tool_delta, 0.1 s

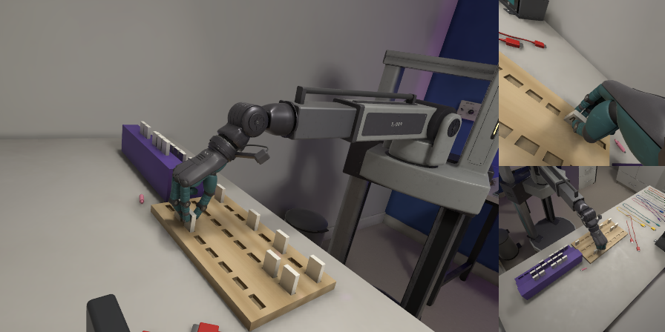R -67 328 590, -3 100 -2, -79 -4 -61, 10, tips 15 34 122, 24 60 122, 6 59 123, -8 31 78, -18 32 70. Base. Camera 1200, 6 33 94, 99 -17 0

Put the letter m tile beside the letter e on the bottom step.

R500500500500500500499t500500500i500500500m500500500r500500500l501500500
